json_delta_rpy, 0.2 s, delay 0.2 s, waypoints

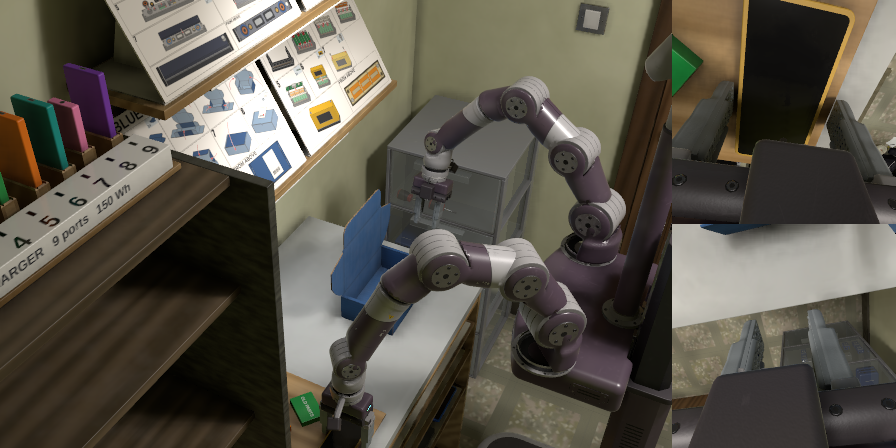R 479 -199 119, 1 21 -98, 100 -2 0, 40. L 381 451 26, 0 2 -100, -100 0 0, 82. Base. Camera -89 1360 1347, 38 -70 -60, -88 -47 -1

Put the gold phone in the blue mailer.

{"right": {"position": {"x": 0.1, "y": 0.3, "z": 0.0}, "rotation": {"roll": 0.1, "pitch": 0.0, "yaw": 0.0}}, "left": {"position": {"x": -0.1, "y": 0.1, "z": 0.0}, "rotation": {"roll": 0.0, "pitch": 0.1, "yaw": -0.5}, "grip": 0.58}, "base": {"forward": 0.1, "left": -0.1, "turn_left": -0.1}}
